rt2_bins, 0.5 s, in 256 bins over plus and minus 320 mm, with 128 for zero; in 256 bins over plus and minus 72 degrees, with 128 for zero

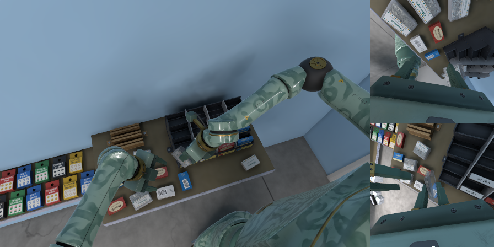R 414 108 143, 25 38 -89, 37 -89 -27, 21. L 405 219 129, -11 -43 -90, 59 -75 28, 77. Base. Camera 183 276 869, 40 -28 -87, -53 -85 3

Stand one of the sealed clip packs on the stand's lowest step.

0 134 120 116 93 148 207 212 125 157 105 167 119 69 76 128 128 128
